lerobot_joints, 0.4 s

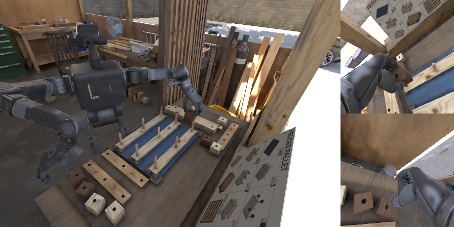R joints 117 29 -117 86 -96 102 -48, 543 -250 135, 0 0 -100, 13 -99 0, 60, tips 15 9 125, 21 84 126, 4 84 126, -13 85 122, -27 87 109. L joints 101 71 -73 109 67 -92 56, 488 390 221, 0 0 -100, -92 -39 0, 45, tips 15 -17 124, 21 -77 125, 4 -77 125, -12 -76 122, -28 -73 109. Torso joints 248. Base. Camera 1068 -75 726, -70 41 -58, 47 88 5
{"right_j1.pos": 117.4, "right_j2.pos": 29.0, "right_j3.pos": -116.8, "right_j4.pos": 86.1, "right_j5.pos": -95.6, "right_j6.pos": 102.5, "right_j7.pos": -47.7, "right_grip.pos": 63, "right_thumb_x.pos": 14.7, "right_thumb_y.pos": 9.2, "right_thumb_z.pos": 124.7, "right_index_x.pos": 20.7, "right_index_y.pos": 84.4, "right_index_z.pos": 125.5, "right_middle_x.pos": 4.5, "right_middle_y.pos": 84.3, "right_middle_z.pos": 125.6, "right_ring_x.pos": -12.9, "right_ring_y.pos": 84.9, "right_ring_z.pos": 121.6, "right_little_x.pos": -27.4, "right_little_y.pos": 86.9, "right_little_z.pos": 109.2, "left_j1.pos": 101.1, "left_j2.pos": 70.8, "left_j3.pos": -73.0, "left_j4.pos": 108.7, "left_j5.pos": 67.4, "left_j6.pos": -91.7, "left_j7.pos": 56.2, "left_grip.pos": 46, "left_thumb_x.pos": 14.8, "left_thumb_y.pos": -17.4, "left_thumb_z.pos": 124.4, "left_index_x.pos": 20.6, "left_index_y.pos": -77.4, "left_index_z.pos": 125.4, "left_middle_x.pos": 3.7, "left_middle_y.pos": -76.7, "left_middle_z.pos": 125.2, "left_ring_x.pos": -12.2, "left_ring_y.pos": -75.8, "left_ring_z.pos": 121.5, "left_little_x.pos": -28.0, "left_little_y.pos": -73.5, "left_little_z.pos": 108.8, "t1.pos": 248.1, "forward.pos": 0.0, "left.pos": 0.0, "turn_left.pos": 0.0}

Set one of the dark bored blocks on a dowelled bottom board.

{"right_j1.pos": 117.0, "right_j2.pos": 29.7, "right_j3.pos": -117.0, "right_j4.pos": 85.5, "right_j5.pos": -96.0, "right_j6.pos": 101.7, "right_j7.pos": -48.6, "right_grip.pos": 62, "right_thumb_x.pos": 14.7, "right_thumb_y.pos": 9.2, "right_thumb_z.pos": 124.7, "right_index_x.pos": 20.7, "right_index_y.pos": 84.3, "right_index_z.pos": 125.5, "right_middle_x.pos": 4.5, "right_middle_y.pos": 84.1, "right_middle_z.pos": 125.6, "right_ring_x.pos": -13.0, "right_ring_y.pos": 84.7, "right_ring_z.pos": 121.6, "right_little_x.pos": -27.6, "right_little_y.pos": 87.3, "right_little_z.pos": 109.1, "left_j1.pos": 101.3, "left_j2.pos": 69.4, "left_j3.pos": -73.2, "left_j4.pos": 108.5, "left_j5.pos": 67.0, "left_j6.pos": -92.6, "left_j7.pos": 57.0, "left_grip.pos": 31, "left_thumb_x.pos": 15.8, "left_thumb_y.pos": -41.4, "left_thumb_z.pos": 119.3, "left_index_x.pos": 20.3, "left_index_y.pos": -64.4, "left_index_z.pos": 123.4, "left_middle_x.pos": 3.9, "left_middle_y.pos": -70.0, "left_middle_z.pos": 123.4, "left_ring_x.pos": -11.8, "left_ring_y.pos": -72.2, "left_ring_z.pos": 120.9, "left_little_x.pos": -28.0, "left_little_y.pos": -73.3, "left_little_z.pos": 108.8, "t1.pos": 248.1, "forward.pos": -24.5, "left.pos": 47.5, "turn_left.pos": 0.2}
